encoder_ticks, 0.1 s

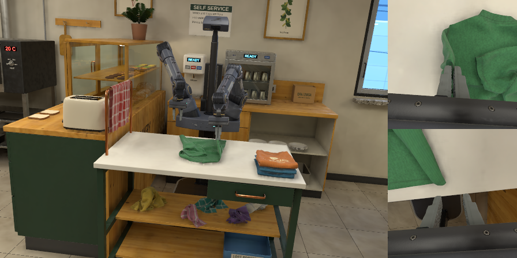R joints 11 16 23 126 -35 49 39, 340 -186 912, 0 0 -100, -2 -100 0, 34. L joints -23 59 -20 61 -9 54 11, 658 102 898, 22 5 -97, -7 -100 -6, 3. Torso joints 493. Base. Camera 2509 166 1452, -96 -11 -27, -13 99 6
2169,2234,2306,3486,1645,2600,2487,34,1788,2723,1816,2738,1946,2662,2178,3,493,0,0,2048

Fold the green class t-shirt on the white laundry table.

2169,2233,2306,3486,1645,2600,2487,34,1764,2736,1811,2728,1940,2664,2199,0,493,0,0,2048
